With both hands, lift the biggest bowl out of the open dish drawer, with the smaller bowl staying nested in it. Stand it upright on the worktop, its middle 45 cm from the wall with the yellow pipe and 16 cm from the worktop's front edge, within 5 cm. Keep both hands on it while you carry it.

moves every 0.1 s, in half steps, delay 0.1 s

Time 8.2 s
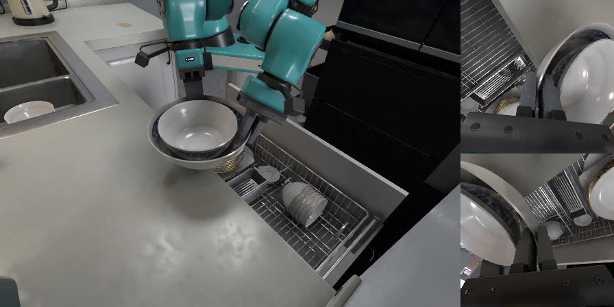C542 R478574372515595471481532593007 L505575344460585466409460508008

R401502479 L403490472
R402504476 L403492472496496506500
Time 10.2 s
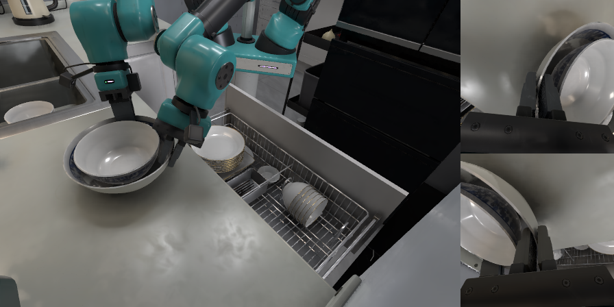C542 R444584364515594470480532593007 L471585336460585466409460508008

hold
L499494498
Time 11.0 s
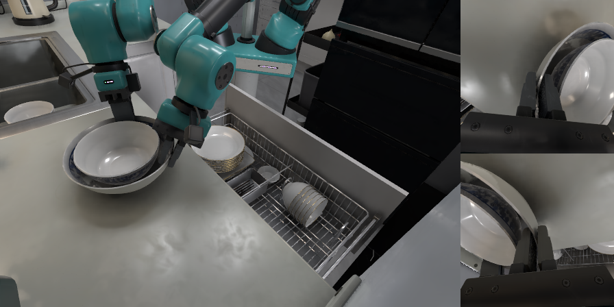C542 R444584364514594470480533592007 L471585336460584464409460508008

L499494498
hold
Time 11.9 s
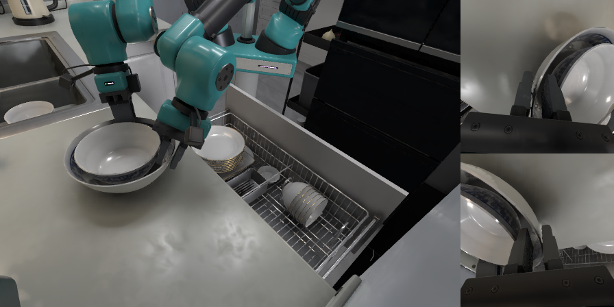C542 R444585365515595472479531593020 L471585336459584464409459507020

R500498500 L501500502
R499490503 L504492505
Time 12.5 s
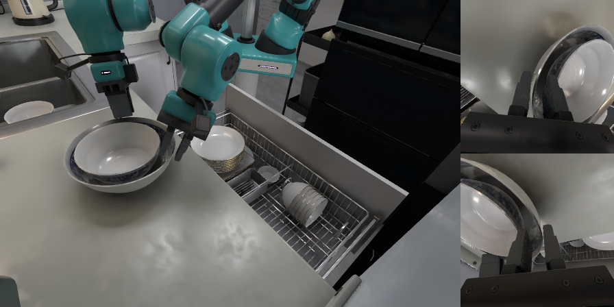C542 R443577367515595472479531593024 L475578339459584463409458506022

R501434525500500500540 L530438527502500499540
R508432525500500500540 L533436528502500499540
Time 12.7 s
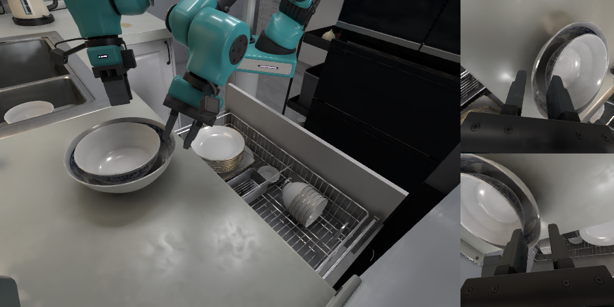C542 R443569370515595472479531593040 L478571342459584464409458506040

R515432526500500500540 L533436528500500500540
R517432528500500500540 L533438528500500500540
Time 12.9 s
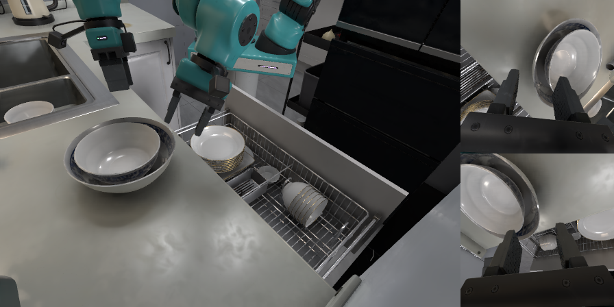C542 R444562373515595472479531593058 L482564345459584464409458506058

R514440525500500500536 L532444526500500500536
R512452519 L525456520
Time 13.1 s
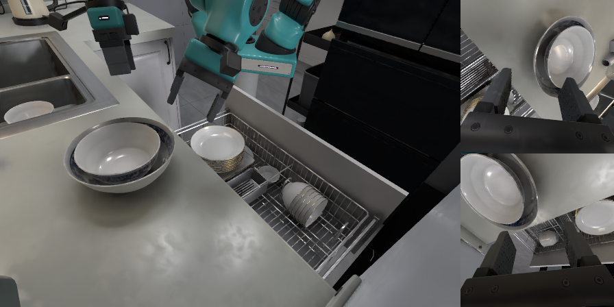C542 R446555375515595471479531593076 L485558348459584463409458506076

R507470512 L516472513
R504486505 L507488506
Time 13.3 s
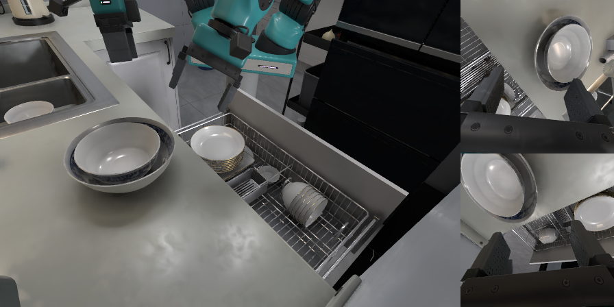C542 R447551377515595471479531593094 L487555349459584463409458506093

hold
hold
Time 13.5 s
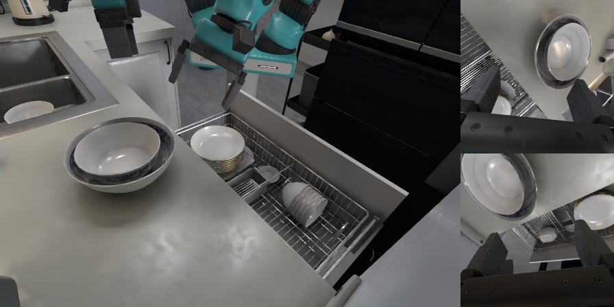C542 R447551377515595472479531593094 L487554350459584464409458506094

L500500500
hold
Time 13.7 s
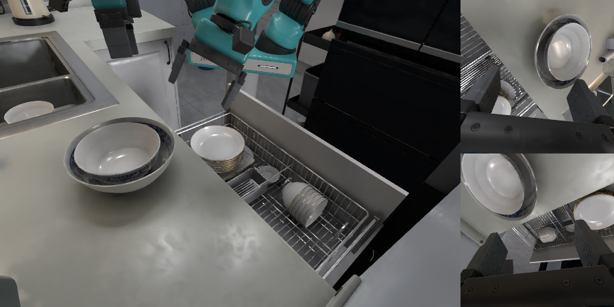C542 R447551377515595472479531593094 L487554350459584464409458506094

hold
hold
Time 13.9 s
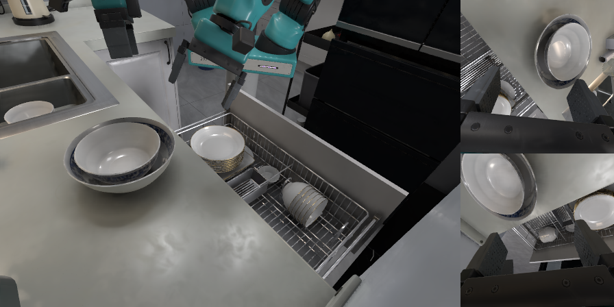C542 R447551377515595472479531593094 L487554350459584464409458506094

hold
hold
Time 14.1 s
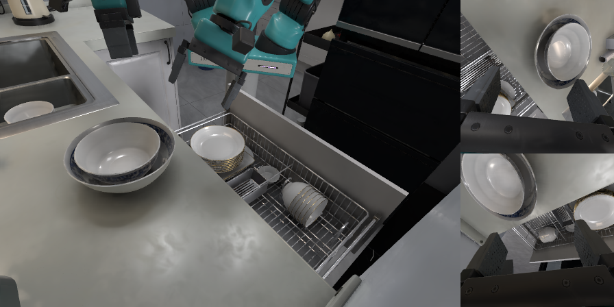C542 R447551377515595472479531593094 L487554350459584464409458506094

done
